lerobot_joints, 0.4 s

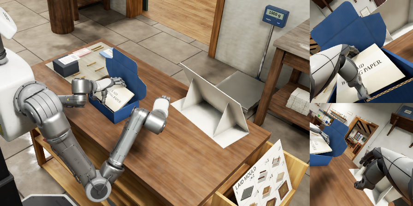R joints 5 27 22 129 63 -73 -19, 568 -364 191, 47 29 -84, 71 44 55, 64, tips 12 11 134, 25 91 136, 6 91 136, -12 91 131. L joints 23 12 -55 110 -28 -75 62, 589 -21 86, 46 -9 -88, -88 7 -46, 104, tips 7 27 125, 24 -123 126, 6 -124 127, -11 -124 125. Torso joints 795. Base. Camera -336 -1125 1189, 59 52 -63, 69 -73 5
{"right_j1.pos": 5.4, "right_j2.pos": 27.1, "right_j3.pos": 22.0, "right_j4.pos": 128.7, "right_j5.pos": 63.3, "right_j6.pos": -72.6, "right_j7.pos": -18.9, "right_grip.pos": 62, "right_thumb_x.pos": 12.0, "right_thumb_y.pos": 10.7, "right_thumb_z.pos": 134.0, "right_index_x.pos": 24.7, "right_index_y.pos": 91.1, "right_index_z.pos": 135.5, "right_middle_x.pos": 6.0, "right_middle_y.pos": 90.9, "right_middle_z.pos": 135.6, "right_ring_x.pos": -11.6, "right_ring_y.pos": 91.2, "right_ring_z.pos": 131.0, "left_j1.pos": 22.8, "left_j2.pos": 12.3, "left_j3.pos": -54.9, "left_j4.pos": 110.1, "left_j5.pos": -28.3, "left_j6.pos": -74.9, "left_j7.pos": 61.7, "left_grip.pos": 100, "left_thumb_x.pos": 6.7, "left_thumb_y.pos": 27.3, "left_thumb_z.pos": 125.3, "left_index_x.pos": 24.3, "left_index_y.pos": -123.4, "left_index_z.pos": 126.5, "left_middle_x.pos": 6.1, "left_middle_y.pos": -123.9, "left_middle_z.pos": 127.5, "left_ring_x.pos": -11.5, "left_ring_y.pos": -123.6, "left_ring_z.pos": 125.0, "t1.pos": 794.7, "forward.pos": 0.0, "left.pos": 0.0, "turn_left.pos": 0.0}

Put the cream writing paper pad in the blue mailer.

{"right_j1.pos": 5.4, "right_j2.pos": 27.1, "right_j3.pos": 22.0, "right_j4.pos": 128.6, "right_j5.pos": 63.4, "right_j6.pos": -72.5, "right_j7.pos": -19.1, "right_grip.pos": 62, "right_thumb_x.pos": 11.8, "right_thumb_y.pos": 10.6, "right_thumb_z.pos": 134.0, "right_index_x.pos": 24.7, "right_index_y.pos": 90.4, "right_index_z.pos": 135.5, "right_middle_x.pos": 6.0, "right_middle_y.pos": 91.0, "right_middle_z.pos": 135.6, "right_ring_x.pos": -11.6, "right_ring_y.pos": 91.4, "right_ring_z.pos": 131.0, "left_j1.pos": 20.7, "left_j2.pos": 13.2, "left_j3.pos": -56.4, "left_j4.pos": 105.1, "left_j5.pos": -31.4, "left_j6.pos": -69.2, "left_j7.pos": 66.2, "left_grip.pos": 100, "left_thumb_x.pos": 5.2, "left_thumb_y.pos": 7.3, "left_thumb_z.pos": 132.8, "left_index_x.pos": 23.4, "left_index_y.pos": -111.5, "left_index_z.pos": 130.4, "left_middle_x.pos": 6.1, "left_middle_y.pos": -116.8, "left_middle_z.pos": 128.8, "left_ring_x.pos": -11.4, "left_ring_y.pos": -117.3, "left_ring_z.pos": 127.4, "t1.pos": 795.4, "forward.pos": 0.2, "left.pos": 0.1, "turn_left.pos": 0.0}
